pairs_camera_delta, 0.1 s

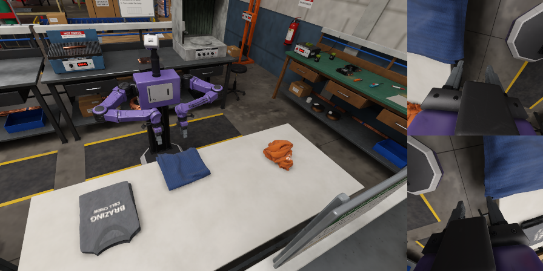R -329 39 1419, 3 86 50, 43 44 -79, 52. L -151 -8 1490, 3 86 50, -43 -44 79, 52. Base. Camera 1909, 7 -74 -67

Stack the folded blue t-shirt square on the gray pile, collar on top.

R: position x=-6 y=+5 z=+7 rotation rx=-8.6 ry=+2.3 rz=-3.5 grip=+5 | L: position x=-2 y=+4 z=+9 rotation rx=-8.6 ry=+2.3 rz=-3.5 grip=+5 | base forward=+0 left=+0 turn_left=+0.0
